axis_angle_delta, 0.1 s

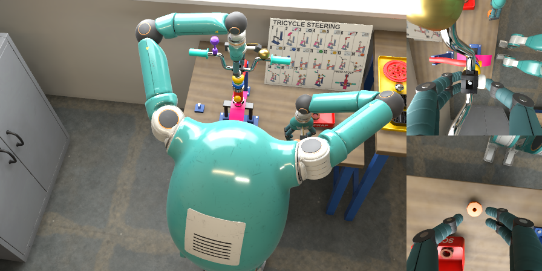R 389 -174 60, 0 0 -100, -28 96 0, 40, tips 0 -29 145, 12 28 146, -12 28 146. L 427 89 376, 3 -2 -100, -99 -13 -3, 35, tips 0 26 144, 12 -27 146, -12 -26 146. Base. Camera -630 -194 1704, 48 21 -85, 29 -95 -7

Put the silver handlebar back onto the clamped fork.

right position: 0.0 0.0 0.0; gripper: 4.0; thumb: 0.0 0.0 0.0; index: 0.0 0.0 0.0; middle: 0.0 0.0 0.0
left position: 0.0 0.0 -0.5; rotation: -0.16 -0.91 0.38 0.1; gripper: 2.0; thumb: 0.0 -3.7 -1.9; index: 0.0 3.3 -1.3; middle: 0.0 3.4 -1.5
base: 0.0 0.0 0.0
